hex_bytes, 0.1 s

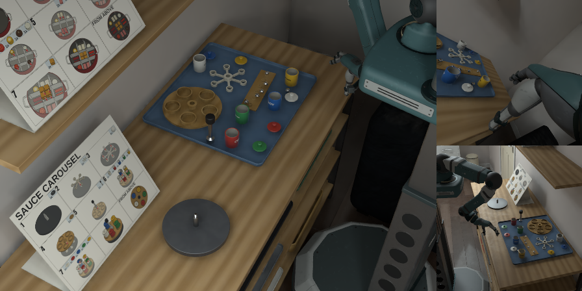R 403 1292 1534, -18 91 36, -31 -40 86, 96, tips 15 -12 123, 21 106 124, 4 106 125. Base. Camera 1473, 0 73 69, 100 0 0

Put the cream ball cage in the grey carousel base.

8A28B588A89F82679D000800800800800800800800800800800800800
